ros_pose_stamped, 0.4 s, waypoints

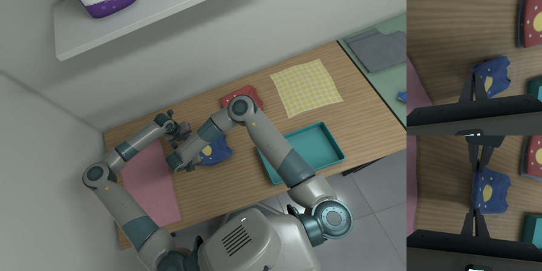R 485 120 94, 17 -22 -96, -2 -98 22, 6. L 615 126 94, -5 -22 -97, 0 -98 22, 7. Base. Camera 118 -25 1207, 41 7 -91, -30 -93 -20
right_pose: {position: {x: 0.4852, y: 0.1200, z: 0.0941}, orientation: {x: 0.990, y: -0.002, z: 0.087, w: 0.110}}
right_gripper: {position: 0.0065}
left_pose: {position: {x: 0.6147, y: 0.1259, z: 0.0941}, orientation: {x: 0.993, y: -0.004, z: -0.025, w: 0.112}}
left_gripper: {position: 0.0070}
base: {forward: 0.0000, left: 0.0000, turn_left: 0.000}

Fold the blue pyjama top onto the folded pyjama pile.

right_pose: {position: {x: 0.4882, y: 0.0868, z: 0.1751}, orientation: {x: 0.987, y: -0.001, z: 0.099, w: 0.130}}
right_gripper: {position: 0.0064}
left_pose: {position: {x: 0.6195, y: 0.0898, z: 0.1765}, orientation: {x: 0.991, y: -0.005, z: -0.018, w: 0.132}}
left_gripper: {position: 0.0063}
